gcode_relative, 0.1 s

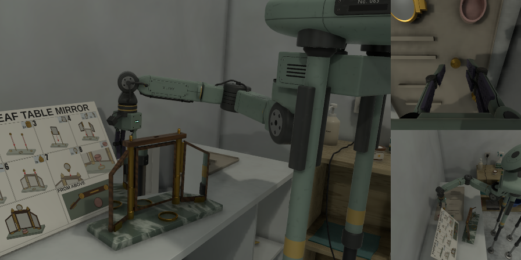R 770 160 63, 0 0 -100, 96 28 0, 46. Base. Camera -332 839 428, 73 -65 -21, -66 -75 5

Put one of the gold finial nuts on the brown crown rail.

G91 G1 X-0.1 Y-0.2 Z-7.8
